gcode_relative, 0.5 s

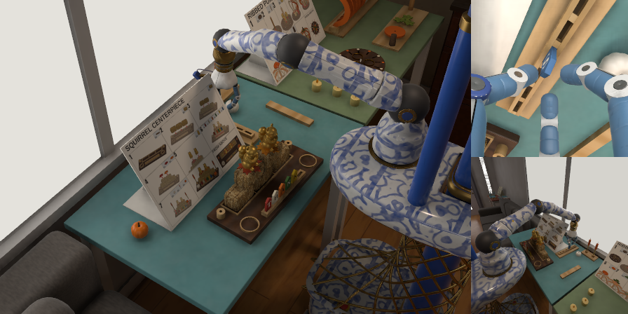R 666 10 101, 1 6 -100, -1 -100 -6, 25, tips 0 -21 147, 18 10 147, -18 10 146. Base. Camera -211 1245 1320, 40 -60 -70, -83 -55 -1

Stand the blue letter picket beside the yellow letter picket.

G91 G1 X0.9 Y-0.8 Z-35.9 A0.0 B0.2 C-0.5 S25.3
